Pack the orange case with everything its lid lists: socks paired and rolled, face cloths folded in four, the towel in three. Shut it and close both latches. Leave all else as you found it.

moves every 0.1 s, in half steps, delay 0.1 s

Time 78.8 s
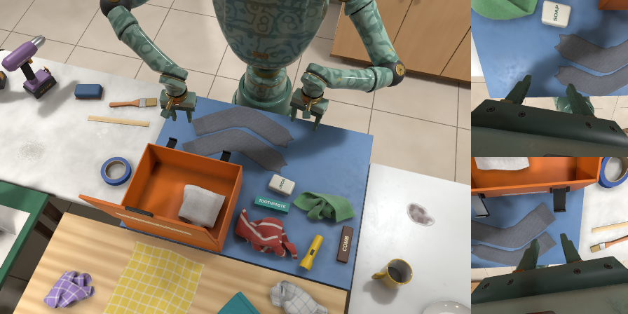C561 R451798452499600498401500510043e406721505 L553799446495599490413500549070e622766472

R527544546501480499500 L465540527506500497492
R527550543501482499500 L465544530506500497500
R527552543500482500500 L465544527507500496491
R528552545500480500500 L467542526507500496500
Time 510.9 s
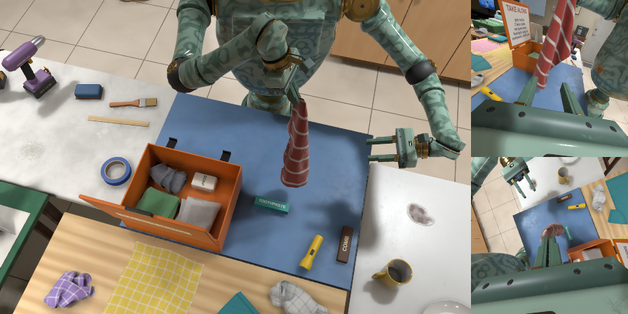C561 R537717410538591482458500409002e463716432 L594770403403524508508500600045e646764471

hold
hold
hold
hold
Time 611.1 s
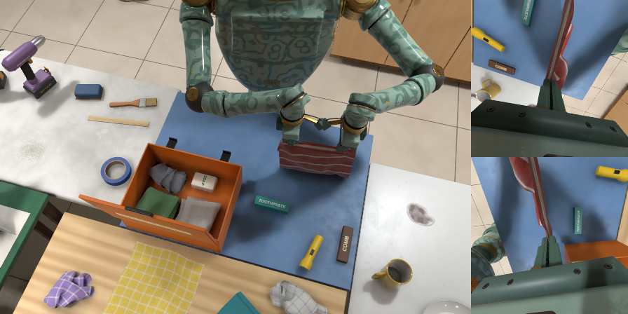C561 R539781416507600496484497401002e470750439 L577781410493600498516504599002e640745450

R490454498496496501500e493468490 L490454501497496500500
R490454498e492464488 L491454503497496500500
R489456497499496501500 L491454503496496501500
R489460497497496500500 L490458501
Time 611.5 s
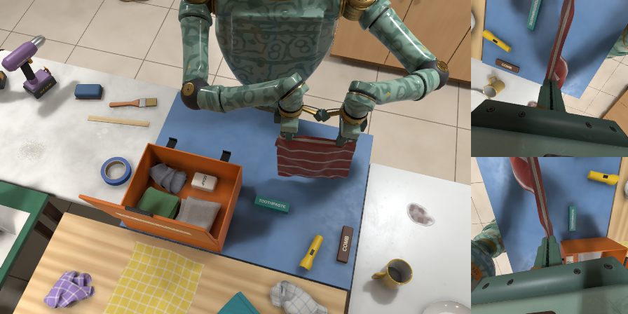C561 R537771416506600493487494401002e468743437 L575771411493600495513506599002e639738447

R493474498 L493474501500498500500
L499492501500498500500e497502497
hold
hold
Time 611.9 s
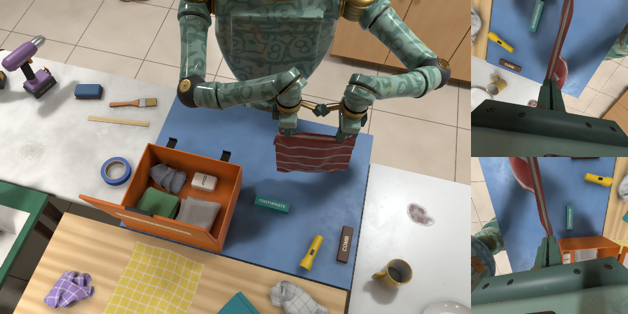C561 R536766415506599492488493401002e467738435 L573766411492600494512507599002e639735445

hold
L499498501
hold
hold
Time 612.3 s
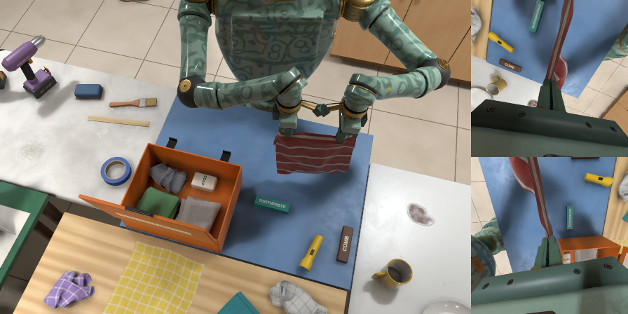C561 R536766415506599492488493401002e467738435 L573766411492600494512507599002e639735445

hold
hold
hold
hold
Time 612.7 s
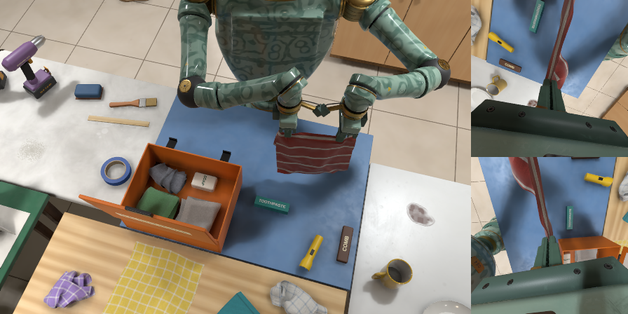C561 R536766415506599492488493401002e467738435 L573766411492600494512507599002e639735445

hold
hold
hold
hold
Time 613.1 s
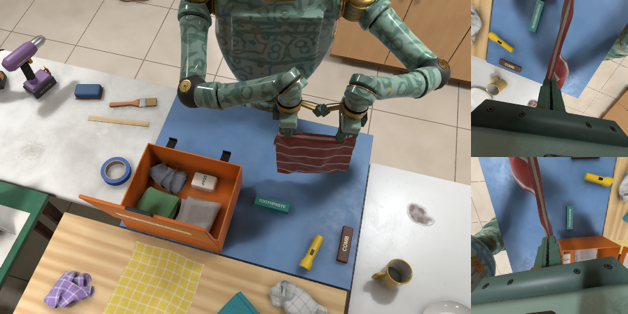C561 R536766415506599492488493401002e467738435 L573766411492600494512507599002e639735445

hold
hold
R490480495496498501500 L492480497497498500500
R481460488493496501500 L482460492493496501500
R475452485493496501500 L475454491492496500500
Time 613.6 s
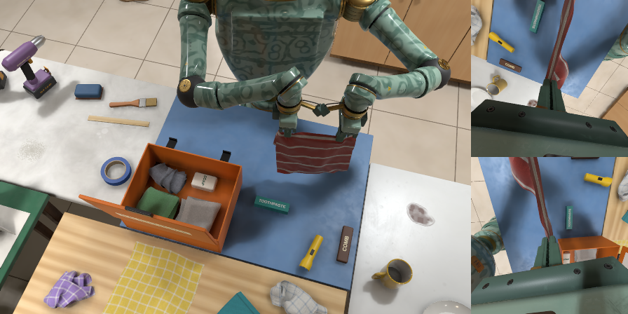C561 R535765415506599491489492401002e466737435 L573765410492599493511507599002e638734445

R476454486493496501500e476454495 L475454491493498501500
R478454485493496501500 L478454491493498501500
R478454485493496501500 L479454492493496501500
R478454485493496501500 L481454491493496501500
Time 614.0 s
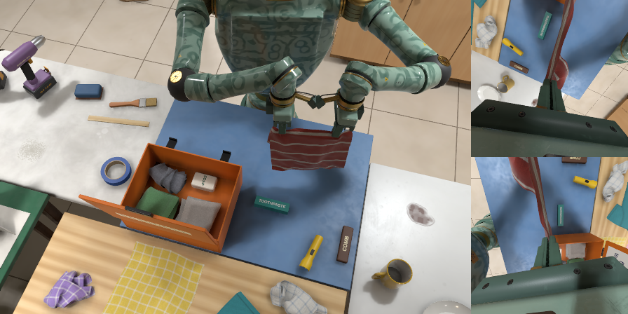C561 R530755411506599486492486401002e461727434 L568755408492599488509513599002e634727441

R478456485493498501500 L478454491493496501500
R478456485493498501500 L478456491492496500500
R476456486493496501500 L478456491492496500500e475476485
R471466483493496501500e473474506 L471466489493496501500e474486483
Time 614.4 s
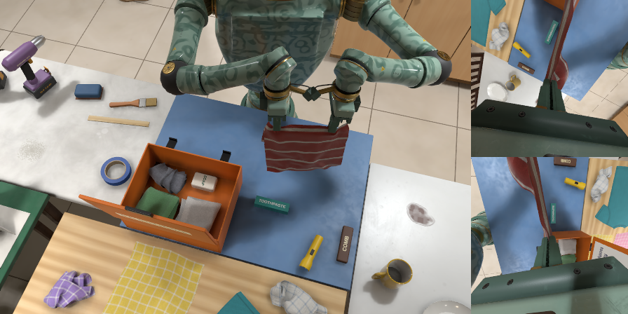C561 R525745408506598481494481402002e457720434 L563745406492598482506519598002e630719438

R465478480494496500500e469486507 L465478486493496501500e471484483
R464484479493496498500 L462484483493496501500
R463486477492496500500 L462484483493496501500
R463484480493494501500 L464484485492496500500
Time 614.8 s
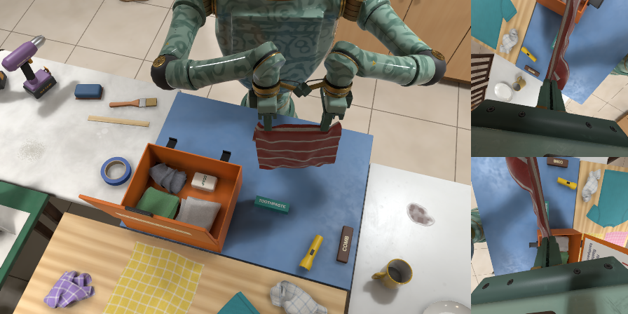C561 R518739403507597476497476403002e451716435 L556739402492597477503524597002e623715434

R463482480493494501500 L464482487492496500500
R464484479493496501500 L464484487493496501500
R464486479493496501500 L462484486493496501500
R461490479494498500500 L461490484493496501500
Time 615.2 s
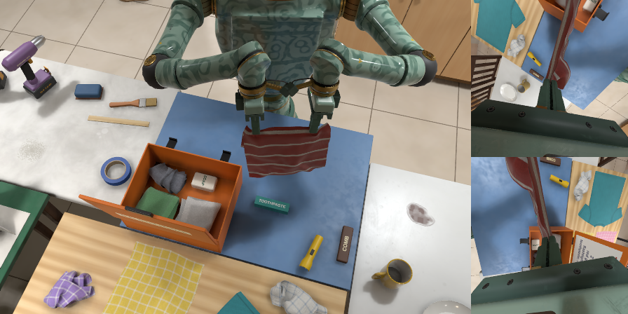C561 R510736399507595471501471404002e446717436 L547736399493596471499529596002e616712431

R458496481494498500500e467504512 L459496486494496500500e457502489
R457498483494496500500 L458498484494496500500
R458498481494496500500 L458498484494498500500
R458498481496498501500 L459498486494498500500
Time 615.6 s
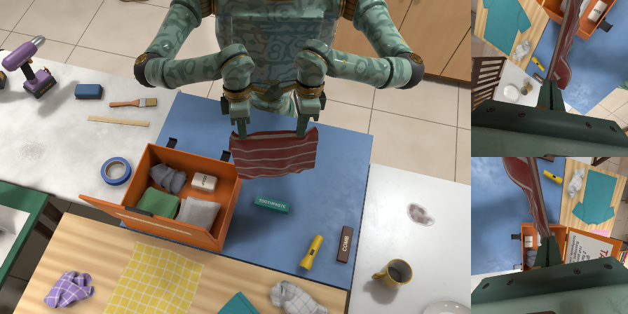C561 R501734394508594467503467406002e439718439 L538734395494594467497533594002e606711428

R458498481496498501500 L459498486494496500500
R458498481494498500500 L457498486496496501500
R460498483494498500500 L459498486496498501500
R475498491 L476498492
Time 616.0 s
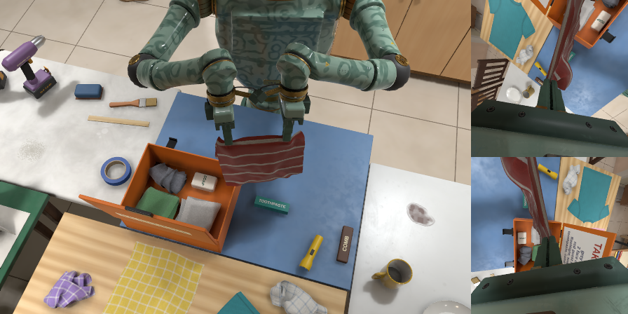C561 R491734390509593464505464407002e434722441 L529734392495593464494536593002e597710427

L494498500497500500500
hold
hold
hold
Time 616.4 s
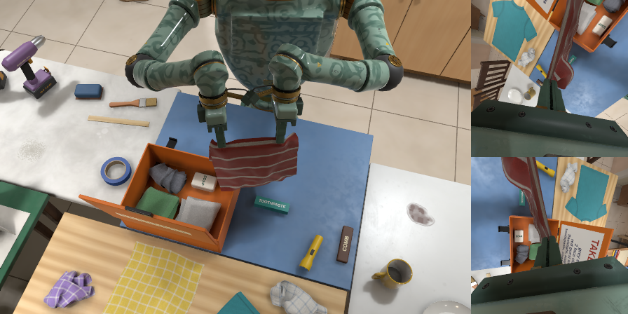C561 R488734388509593463506463407002e432723442 L526734391496592462494537593002e594710427

hold
hold
R501500501
hold
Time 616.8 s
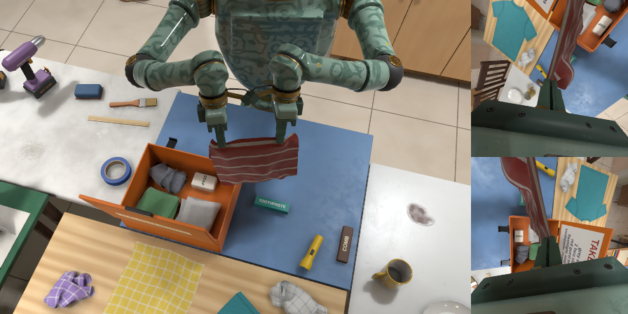C561 R488734388509593463506463407002e433723442 L526734391496593462494537593002e594710427

hold
hold
B500500499
B500500491
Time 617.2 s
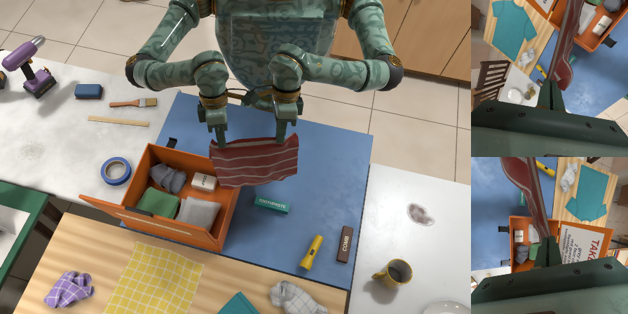C561 R488734388509593463506463407002e433723442 L526734391496593462494537593002e594710427

B501500475
B501501459
B501501446
B502500438
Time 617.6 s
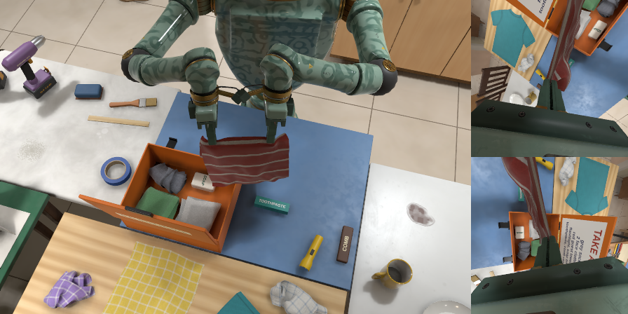C561 R479734391506593463499463407002e428723449 L517734391493593463501537593002e587710422

B502500436
B501501440
B501501448
B501500460
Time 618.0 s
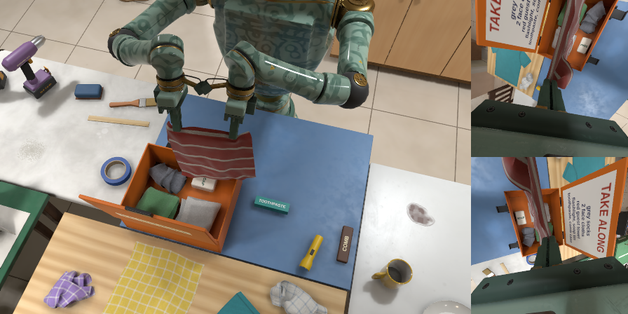C561 R455734402499593462482463409002e416723469 L493734395486593465518537591002e568710412

R501498501500500500500 B501500476
hold
hold
hold
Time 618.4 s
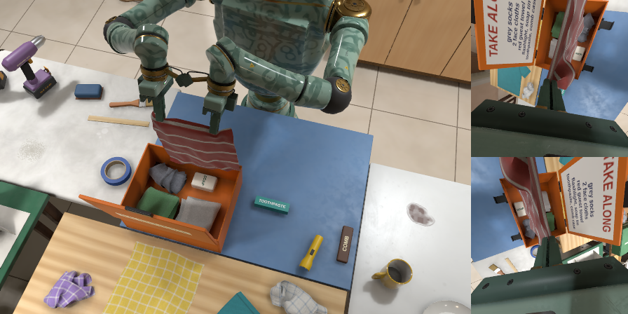C561 R446734409496593462474463411002e412723478 L482734398483593466526537589002e559710409

hold
hold
hold
hold
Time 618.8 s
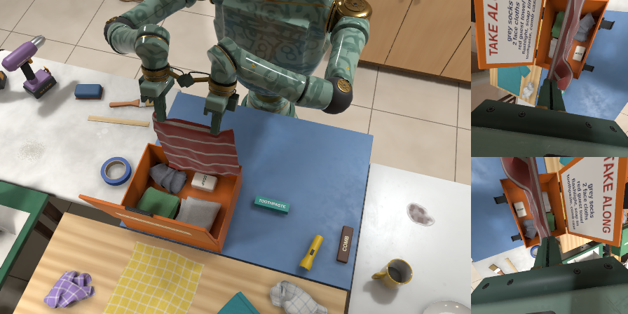C561 R447734409496593462474463411002e412723478 L483734398483593466526537589002e559710409

hold
hold
hold
hold
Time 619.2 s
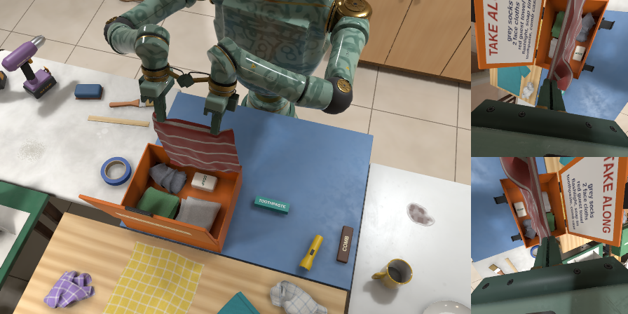C561 R447734409496593462474463411002e412723478 L483734398483593466526537589002e559710409

hold
hold
hold
hold
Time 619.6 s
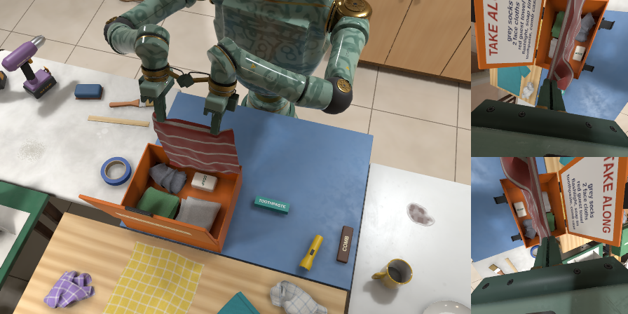C561 R447734409496593462474463411002e412723478 L483734398483593466526537589002e559710409

hold
hold
hold
hold
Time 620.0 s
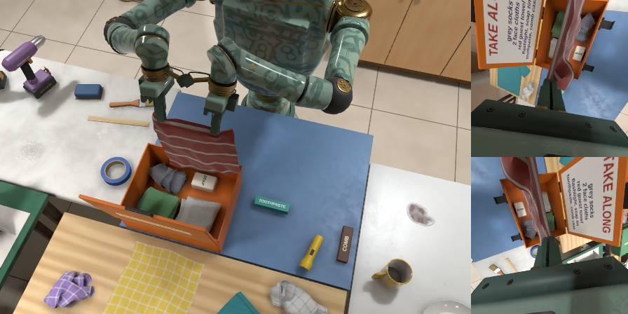C561 R447734409496593462474463411002e412723478 L483734398483593466526537589002e559710409

hold
R493500496 L492504494
R483502488 L483510488
R481502485 L479512487
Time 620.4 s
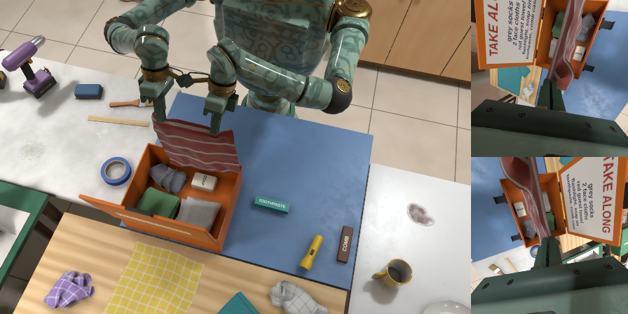C561 R446734408496593462474463411002e412723478 L482734398483593466526537589002e558711409

R482502487 L481512485
R482502487 L482512487
R482502487 L482512487
R482502487 L479512487
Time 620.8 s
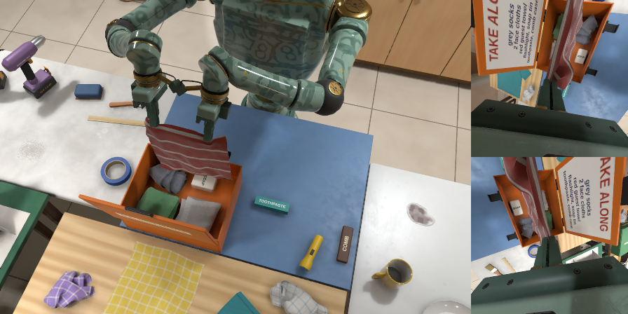C561 R442735405496593463474463411002e413724477 L478737394483593466526537589002e554714411

R482504487 L482512487
R488510487 L489518488
R496518490 L496524490
R499524490 L499526490
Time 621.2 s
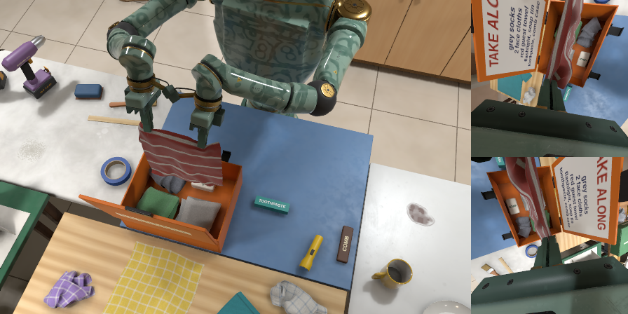C561 R438736402496593463474463411002e414726476 L474741391483593466526537589002e551717412

R499524490 L499526490
R499524490e512526495 L496526490
R497522491 L497526491
R499526496 L499526496
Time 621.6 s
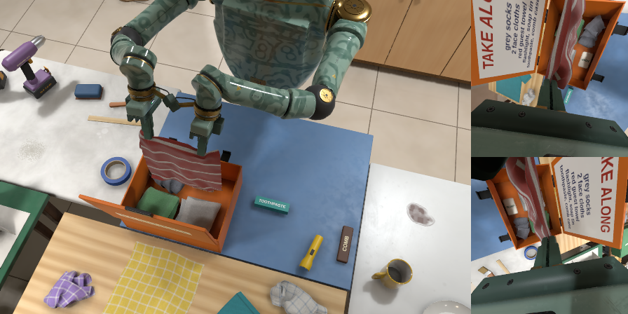C561 R437742399496593462474463411002e416731475 L473747389483593466526537589002e550721412

R501526499 L500526500e501528501
R500526500 L500528500
R500528500 L500528500
R500528500 L500528500
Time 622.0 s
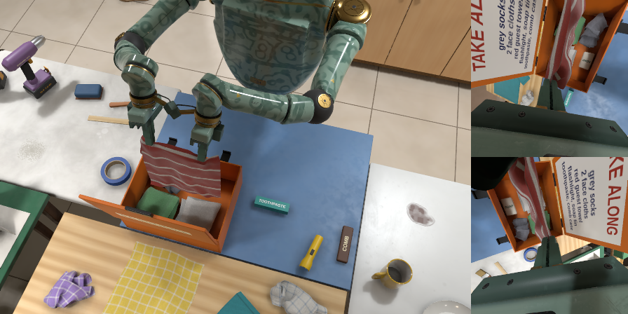C561 R437748398496593462474463411002e417736476 L473753388483593466526537589002e550727412

R501528501 L501528499
R501526501 L503528500
R500528500 L501526501
R500528500 L500528500
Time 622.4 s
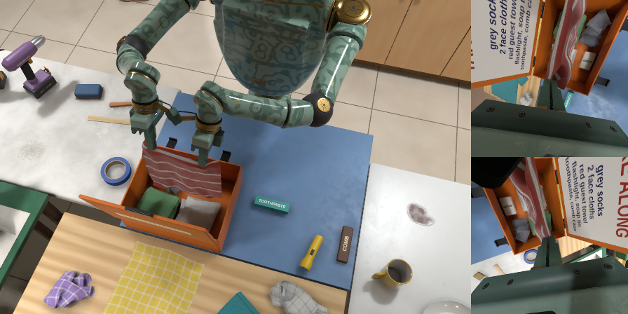C561 R437754398496593462474463411002e417741477 L473760387483593466526537589002e551731413

R501526501 L500526500
R500514500 L501516501
hold
R501498501
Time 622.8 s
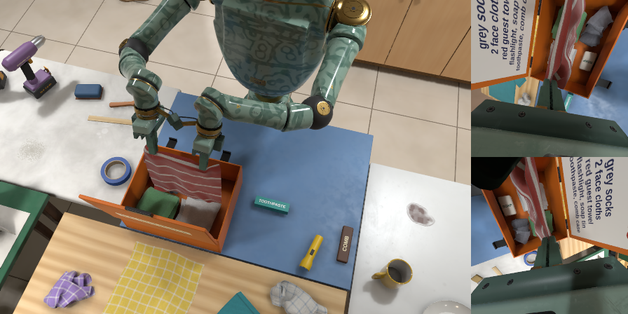C561 R437760398496593462474463411002e418744478 L473765387483593466526537589002e552734413

hold
L500498500
hold
hold
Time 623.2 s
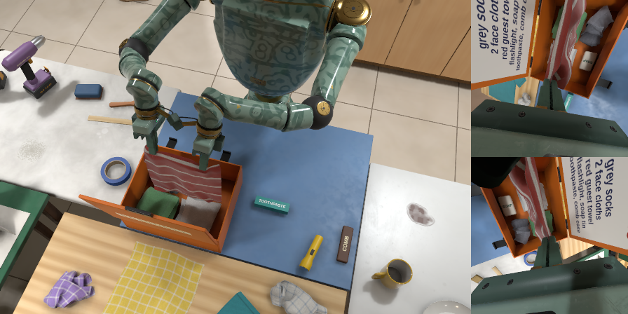C561 R437760398496593462474463411002e418744478 L473765387483593466526537589002e552734413

hold
hold
hold
hold
R501508504 L501508504
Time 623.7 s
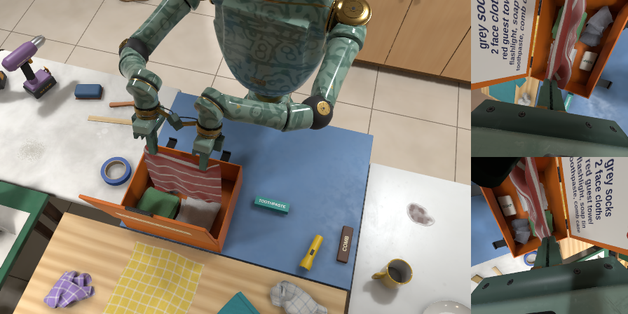C561 R437760398496593462474463411002e418744478 L473765387483593466526537589002e552734413

R503516509 L503518509
R504518510 L502522511
R503516509 L503520509
R500514500 L500516500
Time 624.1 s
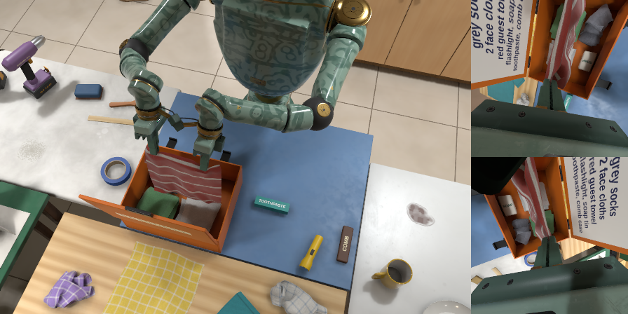C561 R437763399496593462474463411002e417746480 L473769389483592466526537589002e553736413

R497510491497500500500e511514498 L497512491499500501500
R498510486 L498510486
R496510484497500503500 L496510484496500501500
R495512483497500503500 L495510483
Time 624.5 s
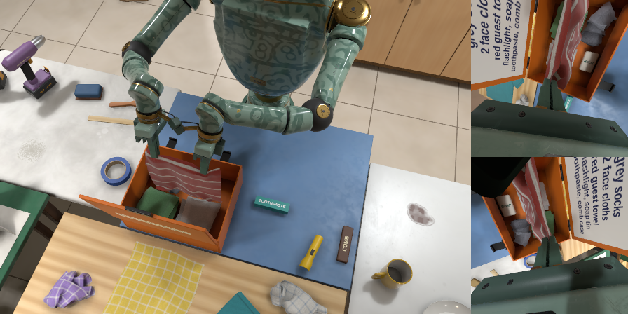C561 R437766397496592461474462411002e419749480 L473772387483592466526538589002e553738414

R495512480496502501500 L495512480496502501500
R495512480493500501500 L497512479496500501500
R495512480 L497512479494500503500
R495510483496500501500 L495510483494500503500
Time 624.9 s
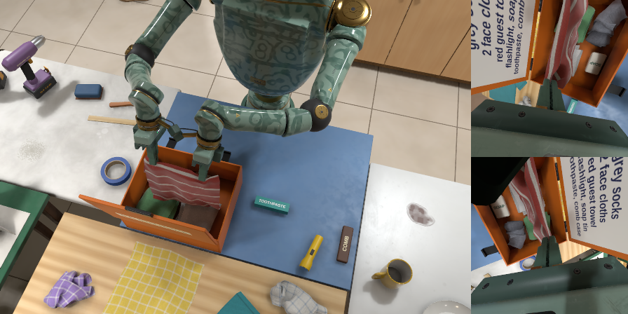C561 R436769393495591459475459412002e421751479 L472775383482591463525541588002e552739414

R496510484494502503500 L496510484496500501500
R498512486494500503500 L496512484496500501500
R498512486496500501500 L495512486496500501500
R495510486496500501500 L496512487496500501500
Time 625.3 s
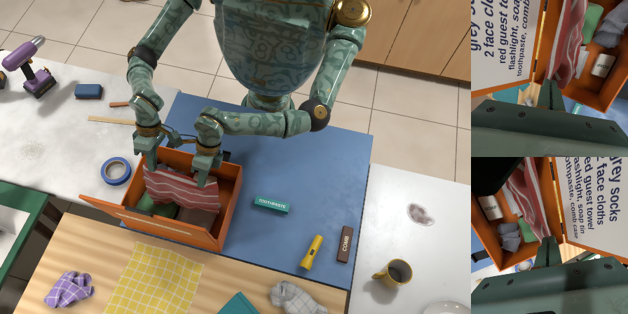C561 R435771389494589456475456414002e423752478 L471778379481589460525544586002e551741415

R495510486494500500500 L496510487493500501500
R496512484494500500500 L496512484
R496514484494500503500 L496514484496500501500
R498514486494500503500 L496514484494500503500
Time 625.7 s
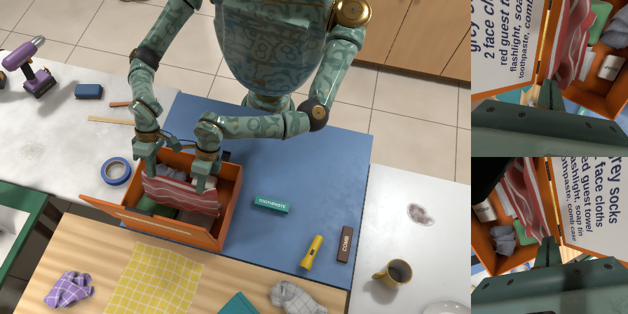C561 R434774385494588453475453415002e424753477 L470781375480588457524547585002e550742416

R498514486496500501500 L498514486
R495514486496500501500 L498514486496500501500
R495514486496502501500 L496514484496500501500
R498514486496500501500 L496514484496502501500
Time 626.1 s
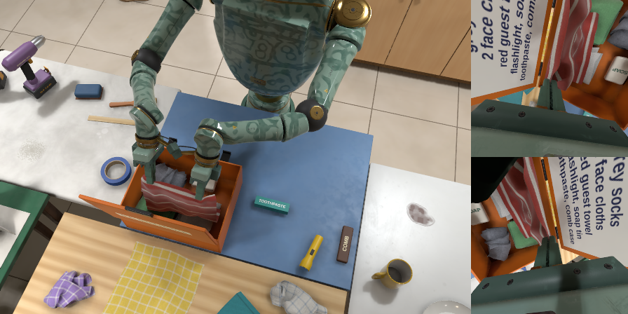C561 R433778382493586450476450417002e425754477 L469784371479586454524550583002e550743416

R496514487494500503500 L496514487494502503500
R499508493 L499508493496500501500
hold
R500498500
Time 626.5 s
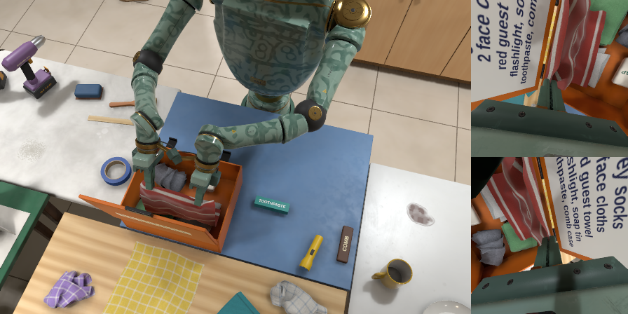C561 R432781379491585447477447419002e427755477 L468787369478585451524553581002e549744417

hold
L500498500
hold
hold
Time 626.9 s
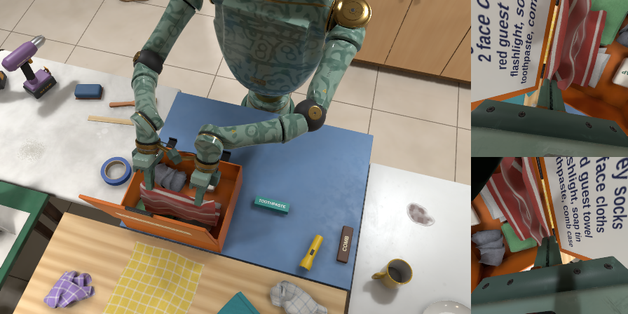C561 R432781379491585447477447419002e427755477 L468787368478585451524553581002e549744417

hold
hold
hold
hold
hold
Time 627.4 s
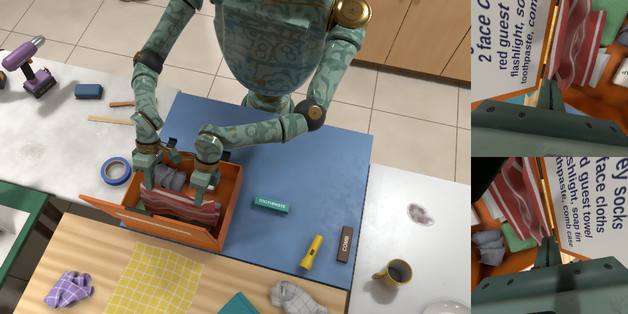C561 R432781379491585447477447419002e427755477 L468787368478585451524553581002e549744417

hold
R503492509501500499500 L503492509501500499500
R504486516503500497500 L504484516
R504484519504500499500 L504480519504500499500
R504484519504500499500 L505482517
